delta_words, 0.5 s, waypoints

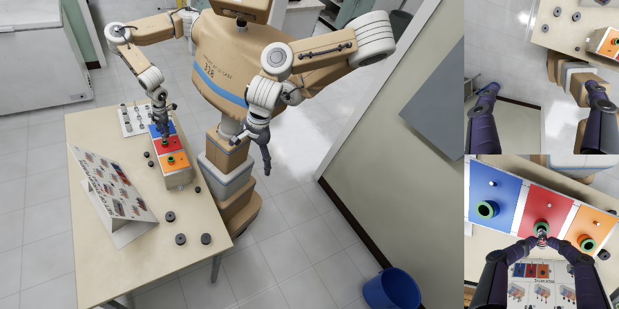R -239 874 807, 0 100 0, 67 0 -75, 13, tips 0 -14 146, 0 15 147. L 109 576 461, 0 100 0, -70 0 71, 126, tips 0 75 146, 0 -74 147. Base. Camera 1093, 8 78 63, 100 -10 0

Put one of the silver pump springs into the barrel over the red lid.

R down 13 tipaway 0 close 13t500508497i500487495 L right 0 B500500500
